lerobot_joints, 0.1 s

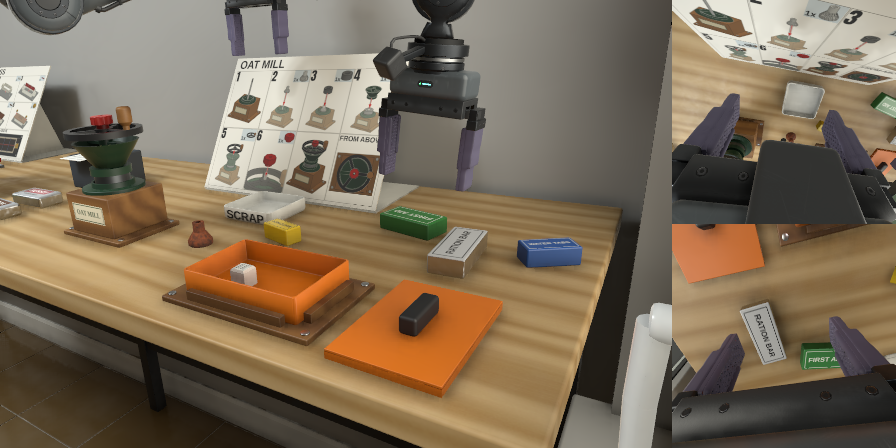R joints 31 72 -53 100 -71 -13 111, 366 -432 130, -2 10 -99, 3 99 10, 94. L joints 39 -17 -21 73 3 -115 24, 568 -13 285, 0 0 -100, 0 -100 0, 94. Torso joints 720. Base. Camera -223 -679 285, 79 51 -33, 53 -85 -5
{"right_j1.pos": 30.9, "right_j2.pos": 72.4, "right_j3.pos": -52.7, "right_j4.pos": 99.9, "right_j5.pos": -71.3, "right_j6.pos": -12.6, "right_j7.pos": 110.5, "right_grip.pos": 100, "left_j1.pos": 38.7, "left_j2.pos": -16.5, "left_j3.pos": -21.3, "left_j4.pos": 73.5, "left_j5.pos": 2.6, "left_j6.pos": -115.0, "left_j7.pos": 24.4, "left_grip.pos": 100, "t1.pos": 719.5, "forward.pos": 0.0, "left.pos": 0.0, "turn_left.pos": 0.0}

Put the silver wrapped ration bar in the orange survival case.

{"right_j1.pos": 38.0, "right_j2.pos": 71.1, "right_j3.pos": -60.8, "right_j4.pos": 96.0, "right_j5.pos": -69.7, "right_j6.pos": -13.0, "right_j7.pos": 107.9, "right_grip.pos": 100, "left_j1.pos": 38.7, "left_j2.pos": -16.6, "left_j3.pos": -21.3, "left_j4.pos": 73.5, "left_j5.pos": 2.6, "left_j6.pos": -115.1, "left_j7.pos": 24.3, "left_grip.pos": 100, "t1.pos": 719.1, "forward.pos": -0.2, "left.pos": 0.0, "turn_left.pos": 0.0}
